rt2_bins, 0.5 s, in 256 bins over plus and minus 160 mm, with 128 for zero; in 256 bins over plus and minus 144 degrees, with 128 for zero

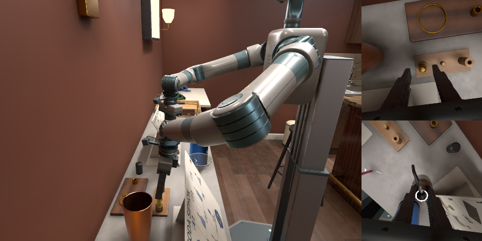R 553 103 215, 1 0 -100, 77 -64 1, 24. L 527 383 105, 17 3 -98, 18 -98 0, 48. Base. Camera 320 1069 652, 17 -93 -34, -98 -19 2

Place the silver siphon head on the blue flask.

0 112 115 169 128 128 167 255 128 128 128 128 128 128 160 128 128 128
